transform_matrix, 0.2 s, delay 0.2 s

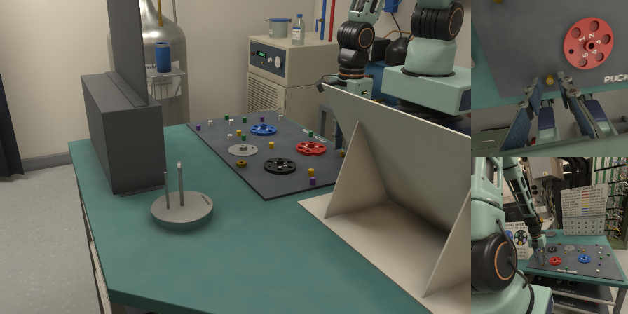R 368 52 47, 0 0 -100, 9 -100 0, 29. Base. Camera 1083 847 470, -40 -82 -41, -90 44 0
matrix: 0.996 0.086 0.000 0.368 0.086 -0.996 -0.005 0.052 0.000 0.005 -1.000 0.047; gripper: 0.029
base: 0.000 0.000 0.000

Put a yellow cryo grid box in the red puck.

matrix: 0.996 0.086 0.002 0.368 0.086 -0.996 -0.004 0.052 0.001 0.004 -1.000 0.037; gripper: 0.008
